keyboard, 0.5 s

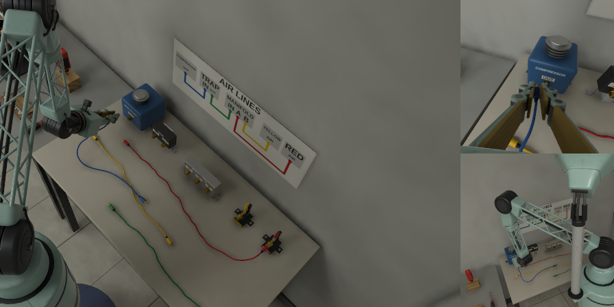R -302 1519 1147, 41 63 65, 84 1 -54, 13. Base. Camera 2455, 12 83 55, 99 -14 0

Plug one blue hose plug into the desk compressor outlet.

> d18 f40 w1 e9 x13
